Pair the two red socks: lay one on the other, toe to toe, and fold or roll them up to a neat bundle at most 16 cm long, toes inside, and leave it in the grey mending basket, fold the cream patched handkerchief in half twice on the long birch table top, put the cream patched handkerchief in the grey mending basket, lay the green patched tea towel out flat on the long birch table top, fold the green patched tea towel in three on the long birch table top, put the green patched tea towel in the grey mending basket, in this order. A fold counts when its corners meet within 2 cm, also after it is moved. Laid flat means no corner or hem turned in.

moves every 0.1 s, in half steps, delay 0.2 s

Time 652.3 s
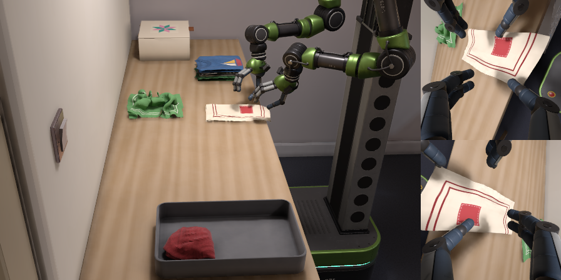C531 R542707694455573448427437475058t500462645i512536646m488537646e629647754 L558707673434573517574562525058t500538645i512463647m488463646e653640615

R597526511489526518500 L534526510501538522500
R585532511490518519500 L537532508500528523500
R565532509492510518500 L535534505499518522500
R540526505495504515500 L527526503500508516500
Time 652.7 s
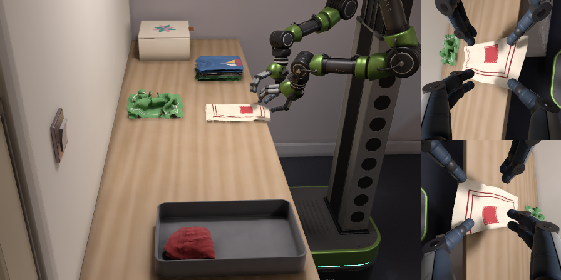C531 R559710696440565453430429491058t500462645i512536646m488537646e645639769 L563710675431564534570571508058t500538645i512463647m488463646e659637613

R519516501 L514516501
hold
R502502499 L500502500
hold
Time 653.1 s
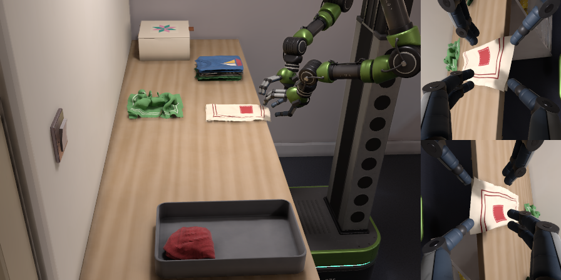C531 R566714697434558453436423496058t500462645i512536646m488537646e644635782 L567714676428558538564577504058t500538645i512463647m488463646e659635606

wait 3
R496502500 L497502499
L496502500
hold
hold
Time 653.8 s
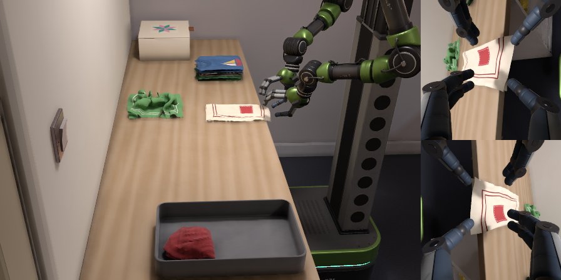C531 R566714697434558453436423495058t500462645i512536646m488537646e644635782 L567714676428558538564577504058t500538645i512463647m488463646e659635606

hold
R505518501 L505518501
R511538503 L511538503
R507562505 L507562505
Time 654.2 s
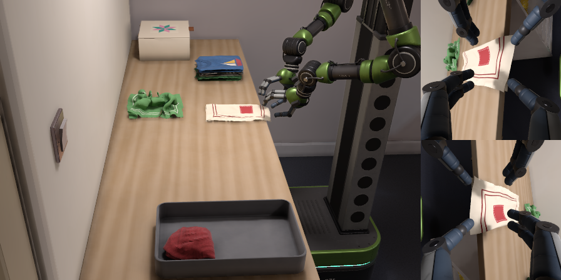C531 R565715697434558453436423496058t500462645i512536646m488537646e644635781 L567715676428558538564577505058t500538645i512463647m488463646e659635607

R496568505 L496570505
R473556502 L475556501
R458534499t500504500i500496500m500496500 L457534497t500496500i500504500m500504500
R457514497t500505500i500495500m500495500 L459514496t500495500i500505500m500505500
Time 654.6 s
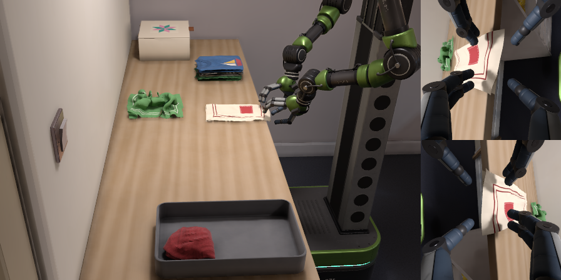C531 R566724698434558453436423496058t500462645i512536646m488537646e642637780 L567725677428558538564577505058t500538645i512463647m488463646e656637607

R468502497t500505500m500495500 L468502497t500495500i500505500
Rt500505500i500495500m500495500 Lt500495500i500505500m500505500
R496496500t500505500i500495500m500495500 L496494500t500495500i500505500m500505500
R503496501t500505500i500495500m500495500 L503494501t500495500i500505500m500505500
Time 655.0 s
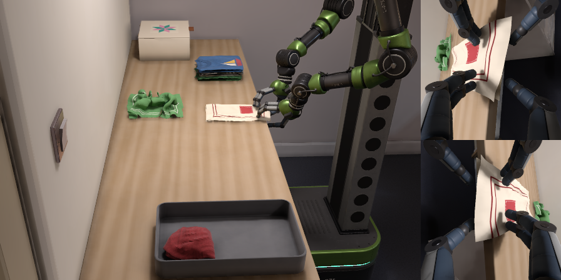C531 R559727697434558453436423496049t500466645i512532646m488532647e642639772 L561727676428558538564577505049t500534645i512467647m488468646e654640615

R505494501t500505500i500495500m500495500 L507494500t500495500i500505500m500505500
R507494500t500505500i500495500m500495500 L507496500t500495500i500505500m500505500
R507494500t500505500i500495500m500495500 L507494500t500495500i500505500m500505500
R506494499t500505500i500495500m500495500 L504494500t500495500i500505500m500505500
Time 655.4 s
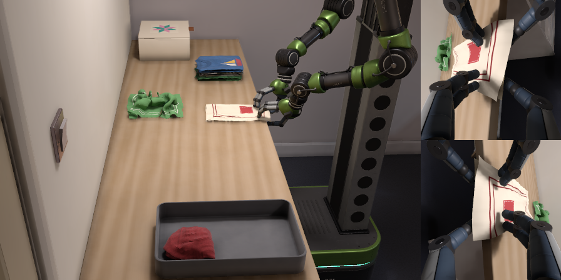C531 R559727698434558453436423496038t500472645i512527646m488527647e643639772 L561726677428558538564577504037t500528645i512473647m488473646e654640615

R504494500t500505500i500495500m500495500 L504494500t500495500i500505500m500505500
R505494501t500505500i500495500m500495500 L504494500t500495500i500505500m500505500
R505494501t500505500i500495500m500495500 L505494501t500495500i500505500m500505500
R505494501t500505500i500495500m500495500 L505494501t500495500i500505500m500505500
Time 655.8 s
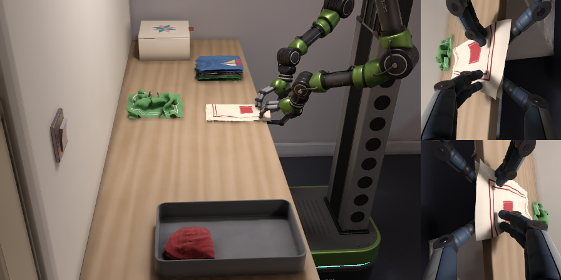C531 R560725697434558453436423496026t500478645i512521646m488521647e643639773 L562726676428558538564577505026t500522645i512479647m488479646e655639614

R505496501t500505500i500495500m500495500 L505496501t500495500i500505500m500505500
R505496501t500505500i500495500m500495500 L504496500t500495500i500505500m500505500
R506494499t500505500i500495500m500495500 L506494499t500495500i500505500m500505500
R506494499t500505500i500495500m500495500 L507494500t500495500i500505500m500505500
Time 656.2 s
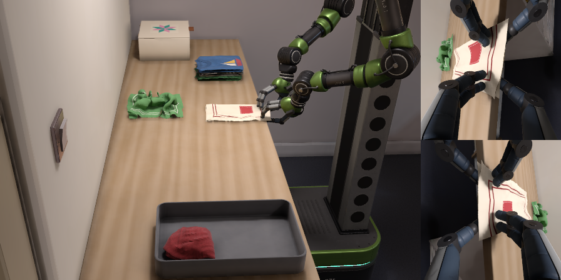C531 R561725698434558453436423496015t500484645i512515646m488516647e643638774 L563725677428558538564577504014t500516645i512484647m488485646e655639613

R504494500t500505500i500495500m500495500 L505494501t500495500i500505500m500505500
R503490501t500505500i500495500m500495500 L503488501499500498500t500495500i500505500m500505500
R497478499500500496500t500505500i500495500m500495500 L496478500499500494500t500495500i500505500m500505500
R480452498501500486500t500505500i500495500m500495500 L481452499500500484500t500495500i500505500m500505500
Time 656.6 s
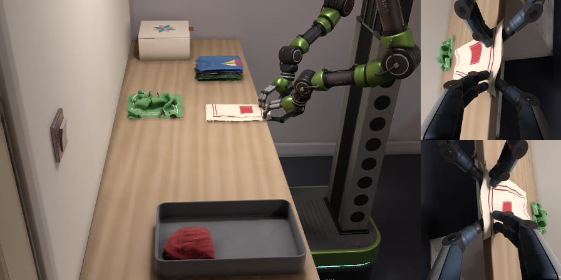C531 R562724698434558453436423495003t500490645i512510647m488510647e643638776 L564724677428558538564577504003t500510645i512490647m488490647e655638612

R460426495503502473500t500505500i500495500m500494500 L461426500503500473500t500495500i500506500m500505500
R438408492502502464500t500506500i500494500m500494500 L437408499502500464500t500494499i500507499m500506499
R420402493504500459500t500503499i500498499m500498499 L419404496504500459500t500497499i500505499m500504499
R401412493503500457500t500513494i500490495m500489495 L401414493504500459500t500488494i500510495m500510496
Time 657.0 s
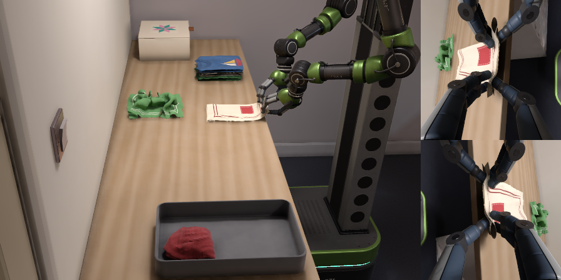C531 R559715697440565454429430495000t500493647i512506648m488506648e645638772 L560715677434565538572570505000t500507647i512493648m488493648e657639615

R390428494502500460500t500522488i500482491m500481491 L391428491504500459500t500478488i500517491m500517492
R397450493502500467500t500528483i500477488m500476488 L398450492502500467500t500472483i500523488m500522488
R416468495501500474500 L415468493501502474500i500522488
R451484499503500485500 L450484494500500484500
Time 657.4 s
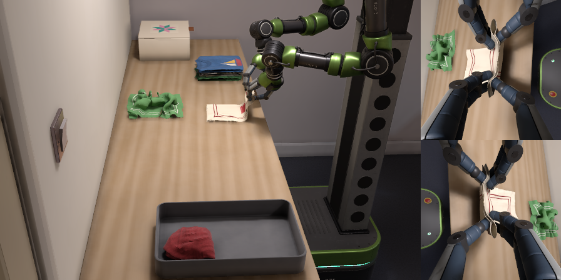C531 R543702696457578454414449495000t500494646i512505647m488505648e634645756 L544702676451578539586550506000t500506646i512494648m488495647e643646629

R479492500
L499496498499500498500
R505498501500500500500
hold
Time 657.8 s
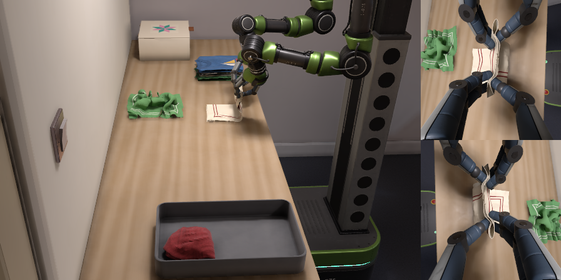C531 R534699695464582455410457494000t500495646i512505647m488505648e620648749 L535699675459582540591542506000t500506646i512495648m488495647e627648634

hold
hold
R494506501499504494500 L492504498502496496500
R484510500497508488500 L480508498506492490500
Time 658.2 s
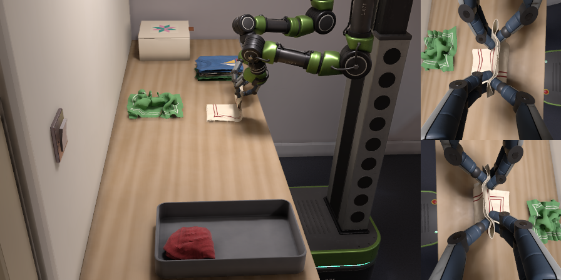C531 R534699695464582455410458494000t500495646i512505647m488505648e619648749 L535699675459582540591542506000t500506646i512495648m488495647e627648634

R469516499493512481500 L460514495508486482500
R455522498492516474500 L443522494509484476500
R440534496497512474500 L428534491507486475500t500474484
R428544495500504477500 L421544490503494477500
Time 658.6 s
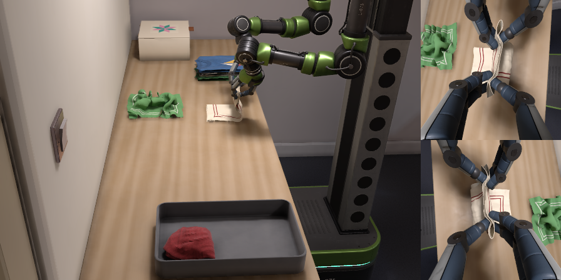C531 R531700695469583454406465499000t500495646i512505647m488505648e615648747 L531700675463584541593535512000t500506646i512495647m488495647e622649635

R427554494504496479500 L422554489500504479500
R432560495507490480500 L430560492497510479500
R449562495507488480500 L448562493495512480500
R462558499507488480500t500526484m500479488 L462558494495510480500t500475484m500520489
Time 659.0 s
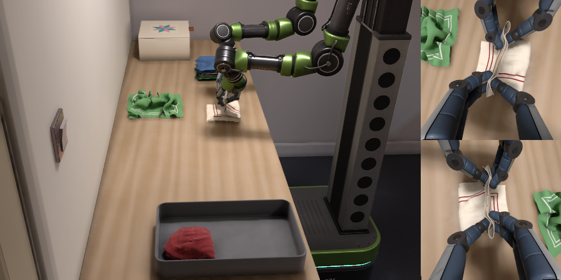C531 R519708694480587455402478501000t500495646i512505647m488505648e599648742 L518708673474587542597522514000t500506646i512495647m488495647e604647638

R475546501504490484500t500515490i500489493m500489493 L475546496497508483500t500486491i500511493m500510494
R482532501505494488500t500492498i500509499m500510499 L482532497497506488500t500508498i500491499m500490499
R487518501503496494500t500479500i500519500m500520500 L486516496499504494500t500521500i500481500m500481500
R489506502t500475501i500521500m500526500 L489506497t500526501i500479500m500478500
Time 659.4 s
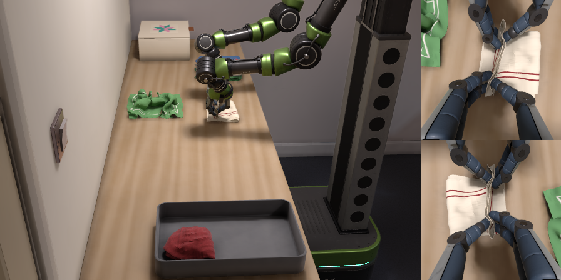C531 R512717693493590456401489494000t500495645i512506647m488505647e581643738 L511717673487590542599511508000t500506645i512494647m488495647e586642639

R490500499t500479501i500520500m500520500 L490500499t500521501i500480500m500480500
R490496499t500490500i500511500m500510500 L488498500t500510500i500489500m500489500
R490496499m500503500 L488496500t500502500i500495500
R488496500 L488496500
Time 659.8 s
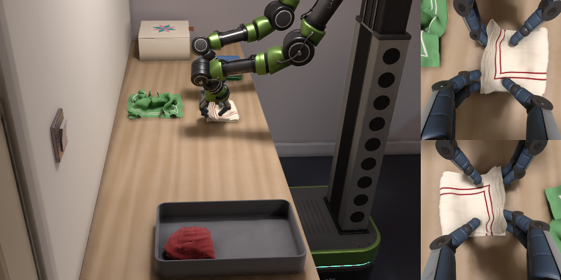C531 R510719693495590457401492493041t500470646i512527647m488529647e575641736 L509718672489590541599509507040t500530645i512473647m488473646e580639640

R483490498 L486490499
R480484498 L481484499
R476474498499502503500 L476474498499500503500
R476464498499504505500 L474464499501498506500
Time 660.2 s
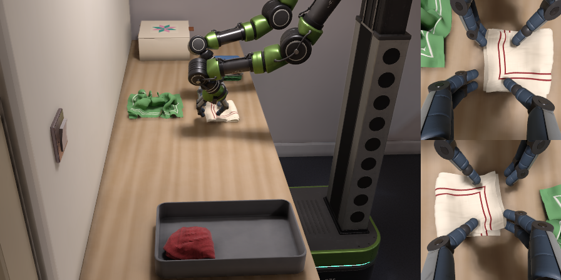C531 R507718693495590457401491493044t500469646i512530647m488530647e573640736 L506718672489590541599509507043t500531645i512470647m488470647e577638640

R481448499497508515500 L480448498501494513500
R495438503495510524500 L499438498500490523500
R528438512496506533500 L535438496499494531500
R555444519498500536500 L569444495498500536500
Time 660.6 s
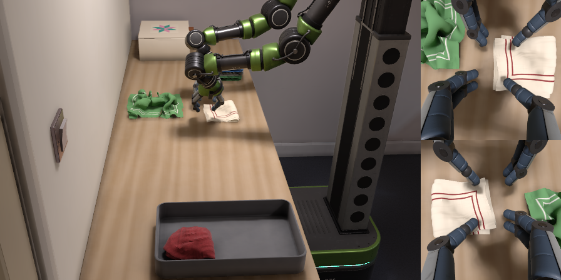C531 R503711693490590457401487496044t500469646i512530647m488530647e572639736 L502711672484590541599513509043t500531645i512470647m488470647e576637640

R569458523500494532500 L581458492497504532500
R560470521501494525500 L575470494496506525500
R538484513 L548484495497504515500
hold
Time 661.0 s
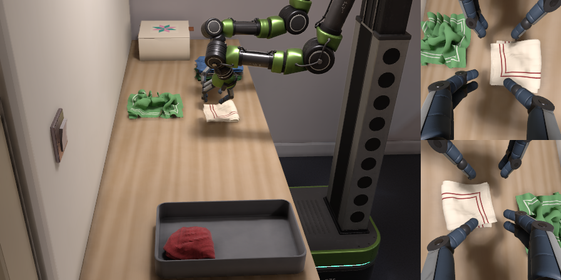C531 R510702696473585456405468496044t500469646i512530647m488530647e591646741 L511702671467586540594532509043t500531645i512470647m488470647e596645638

hold
hold
R503500501
hold
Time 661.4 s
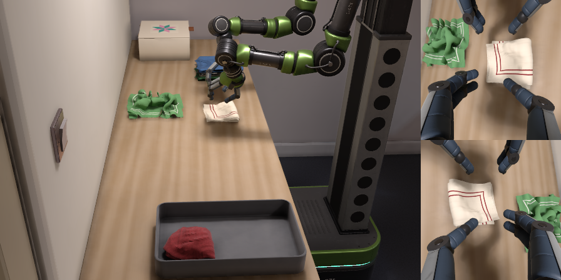C531 R513701697470584456407464495044t500469646i512530647m488530647e597647742 L515701670464584539593536507043t500531645i512470647m488470647e605647637

hold
hold
R503498501 L504500500
R503498501
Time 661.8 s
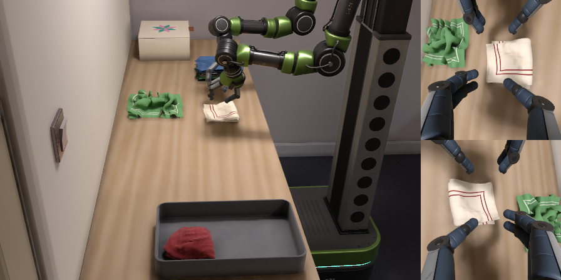C531 R514701697470584456407464495044t500469646i512530647m488530647e598647742 L515701670464584540593537507043t500531645i512470647m488470647e605647637

hold
L503498501
hold
L503498501
hold
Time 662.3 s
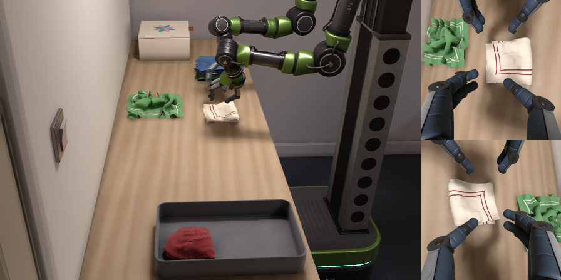C531 R514701697470584456407464495044t500469646i512530647m488530647e598647742 L516701670464584540593536508043t500531645i512470647m488470647e606647637

R496504498 L497504499
R487512494501498502500 L487512498
R472522488 L471526498
R456536479 L455540498501502502500
R444546475499498503500 L445552497
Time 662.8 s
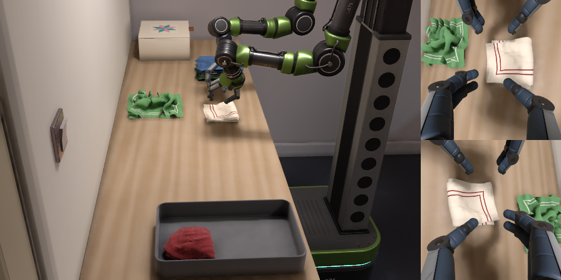C531 R512702696470584456407464494044t500469646i512530647m488530647e597647742 L514702670464584540593536507043t500531645i512470647m488470647e605647637

R441550474 L442556496
R450548478 L451554496
R469544486501500502500 L470550496498500501500
R487540494 L487542498
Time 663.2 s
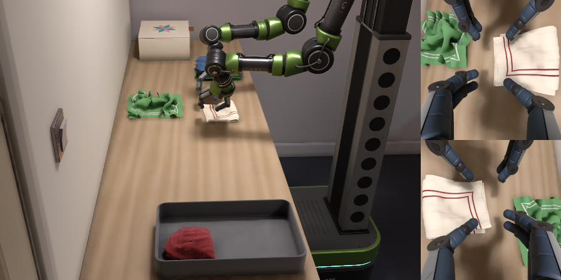C531 R503710692470584455407463493044t500469646i512530647m488530647e588645739 L505711670464584540593537507043t500531645i512470647m488470647e596645638

R501534502 L497534499
R510526506 L502524499
R515516510
R521510513 L500504500
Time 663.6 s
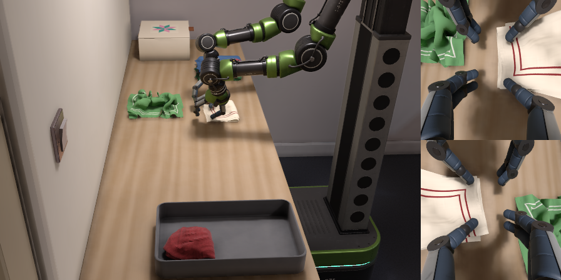C531 R500717691469584455408462493044t500469646i512530647m488530647e582643738 L502719669464584540593537506043t500531645i512470647m488470647e590643639

R525504516 Lt500501500
R525502515
R521500513
R516496512 L503496501t500502501
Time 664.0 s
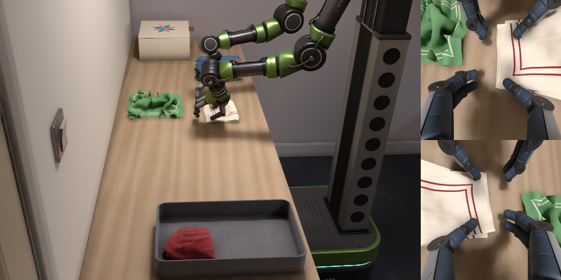C531 R503719693469584455408462493044t500469646i512530647m488530647e585644739 L502719669464584540593537506042t500530645i512470647m488470647e589643639

R510484506 L503486501
R507468505 L504470500t500502501
R511448503 L510450501
R519436505 L527434503
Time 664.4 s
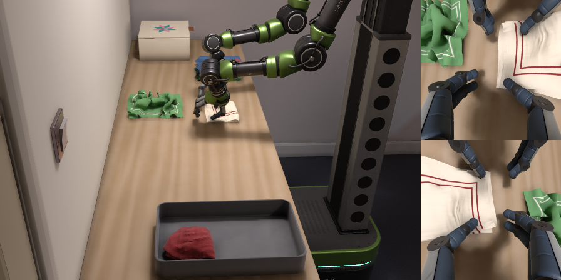C531 R506718695469584455408462493044t500469646i512530647m488530647e588645740 L502719669464584540593537506044t500531646i512470647m488470647e589643639

R532428507 L554426506t500499500
R539432507499502498500 L569428507502498499500
R539444507 L569440507
R529462506 L551456505
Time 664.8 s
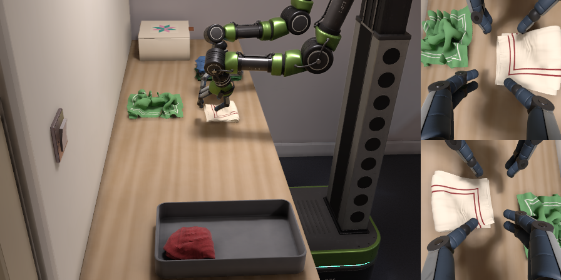C531 R509707696469584456408462493044t500469646i512530647m488530647e593647741 L507708670463584540593537507044t500532646i512470647m488470647e595645638

R515480503 L529476502
R505492501 L512490500
hold
hold
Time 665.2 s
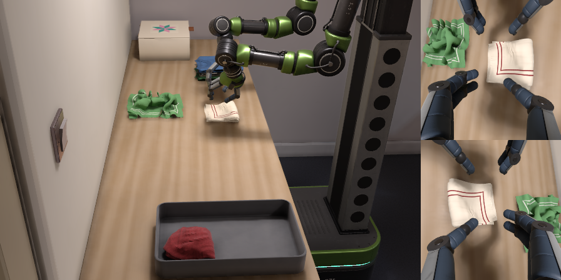C531 R514701697469584456407463494044t500469646i512530647m488530647e598647742 L515701670463584540593537508044t500531646i512470647m488470647e605647637

hold
R504504500500506500500t500497500i500503500m500503500 L498504504500506500500t500503500i500497500m500497500
R505510501500512500500 L493512508501512502500
R508522502501524502500 L484522516499524503500i500497500
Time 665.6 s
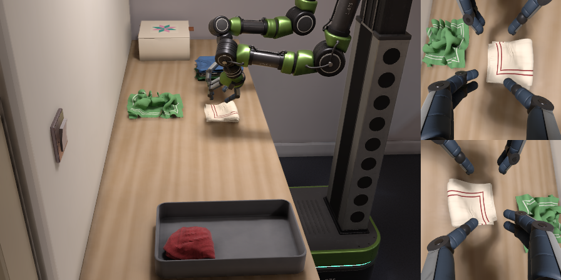C531 R513701697469584455407463494044t500469646i512530647m488530647e598647742 L515701670464584540593536508044t500531646i512470647m488470647e605647637

R508532502500532504500 L475532521500534504500
R513540502500540504500 L468538528500542504500
R513542502501544506500 L466544529500546504500
R514544504501546506500 L467544531500546504500
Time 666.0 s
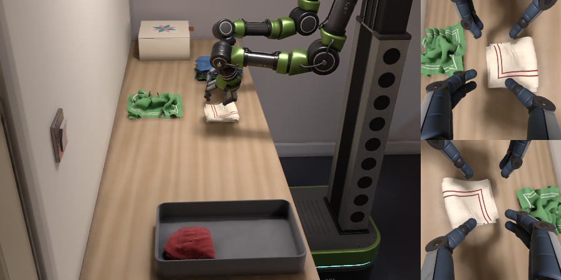C531 R514705697462584461408462507049t500466645i512533647m488532647e601648743 L512705673469583545592538494049t500534646i512467647m488467646e600646638

R512544505501544506500 L467544531501546506500
R511544503500540504500 L469542527501542506500
R511540503500534504500 L474540522500536504500
R507534500501524502500 L484534516499524503500
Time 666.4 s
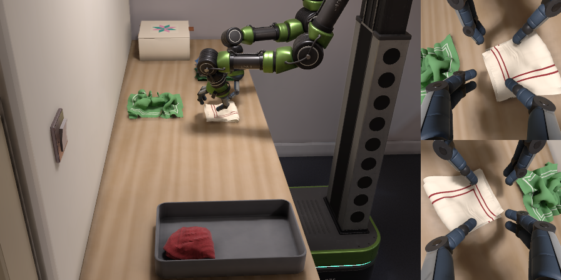C531 R516713698451583473414459531050t500466645i512533647m488532647e609649745 L506713679480582553586541470049t500534646i512467647m488467646e588643641

R505526501501514502500 L492526509499514503500
R503516501 L501516502498504501500
R505508501500498500500 L506506499498498501500
R509504499500486500500 L519504493500486500500t500501500
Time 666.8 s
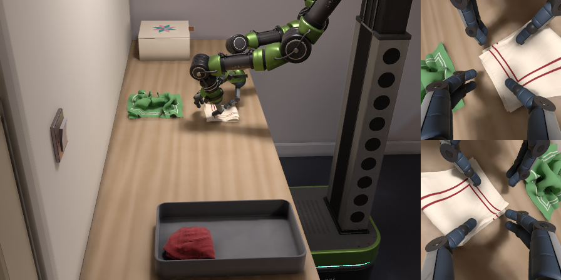C531 R516719698447582480420458542050t500466645i512533647m488532647e612649746 L503719681486582556580542458049t500534646i512467647m488467646e578638643

R510502501500476500500 L531502486500476500500
R513502499500466500500 L546502480500466500500t500503500
R516502500500460500500t500497501 L557502479500460500500t500504500
R519502496500456500500t500496501 L564502479500456500500t500505500
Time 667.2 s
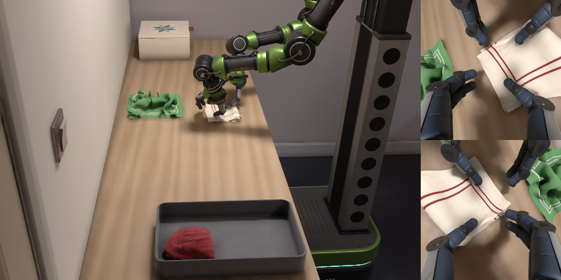C531 R517719698448582476417458536047t500468645i512533647m488532647e612649746 L506719680482582554583542464047t500531645i512467647m488467646e581640643

R519500493500454500500t500495501 L566500478500454500500
R520500491500454500500 L567500480500454500500t500506501
R519502489502454499500t500494501 L568500482500454500500
R521502488502454499500 L570502485500454500500t500506501
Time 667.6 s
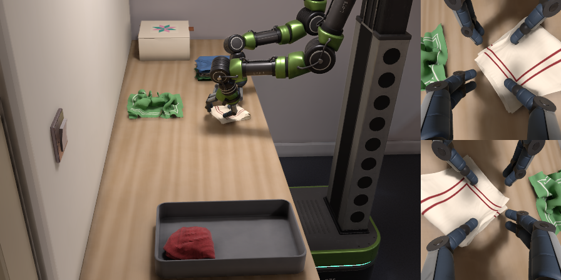C531 R520719697456582464410458514048t500468645i512533647m488532647e610649745 L515719677469582547590542486048t500532645i512467647m488467646e598646639

R522502485502454499500 L571502487500454500500
R525502483500454500500t500494500 L574502487500454500500
R526502481500454500500t500493500 L575502489500454500500t500506501
R527502480500454500500 L576502491501454502500
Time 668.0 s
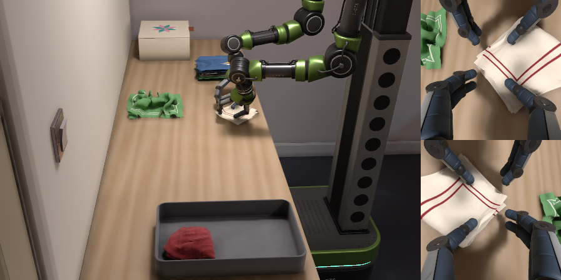C531 R523719695467582454410458490048t500468646i512533647m488532647e607648744 L526719674457582537590542510048t500533645i512467647m488467646e615648637

R528502477500454500500 L575502494503454501500
R532502475500454500500t500494501 L574502496500454500500t500507501
R533502474500454500500 L575502498502454499500
R533502474500456500500 L573502499500456500500
